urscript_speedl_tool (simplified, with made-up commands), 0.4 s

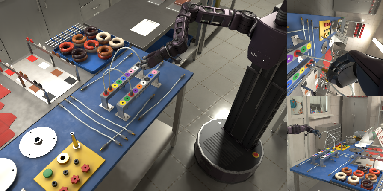R -2 791 949, -71 56 43, -53 -2 -85, 10, tips 13 27 105, 22 49 106, 5 50 105, -9 36 47, -19 36 43. Base. Camera 1077, 0 73 68, 100 0 0

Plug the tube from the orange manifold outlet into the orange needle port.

speedl(in_tool([0.141, -0.040, 0.077, -0.12, -0.59, -0.10]), a=5)
rq_move(255)
set_thumb([0.000, 0.000, 0.000])
set_index([0.000, 0.000, 0.000])
set_middle([0.000, 0.000, 0.000])
set_ring([0.000, 0.000, 0.000])
set_little([0.000, 0.000, 0.000])
set_base([0.000, 0.000, 0.000])
